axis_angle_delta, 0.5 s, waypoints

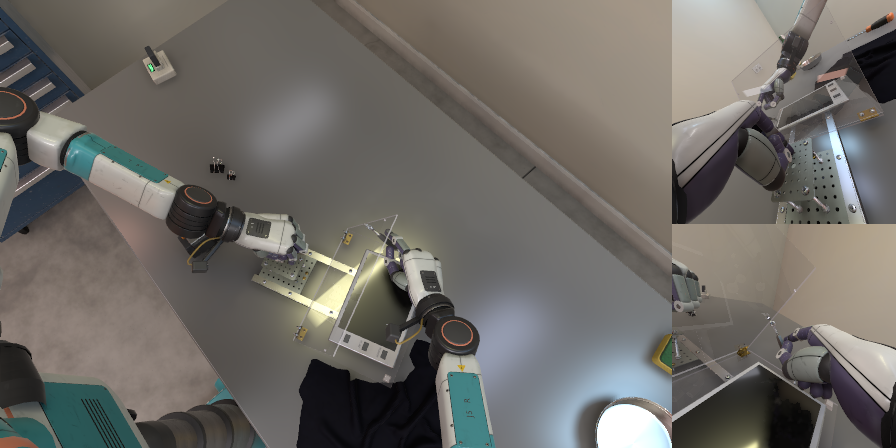R 547 -28 51, -10 57 -82, 70 63 35, 0, tips 33 78 94, 29 110 116, 5 29 74, -8 26 68, -19 29 65. L 410 99 71, 17 -30 -94, -66 67 -33, 0, tips 21 -44 80, 19 -41 115, 6 -36 87, -9 -31 78, -20 -32 71. Camera 362 -181 886, 18 32 -93, 76 -64 -8

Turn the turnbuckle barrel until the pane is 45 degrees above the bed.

right position: -1.8 -0.5 -0.4; rotation: -0.19 -0.55 -0.81 0.3; thumb: 0.1 0.0 0.0; index: 0.0 0.0 0.0; middle: 0.0 0.0 0.0; ring: 0.0 0.0 0.0; little: 0.1 0.0 0.0
left position: -0.1 0.3 -1.0; rotation: 0.73 0.52 0.44 0.7; thumb: 0.0 -0.1 0.0; index: -0.1 -0.1 0.0; middle: 0.1 0.0 0.0; ring: 0.0 0.0 0.0; little: 0.0 0.0 0.1
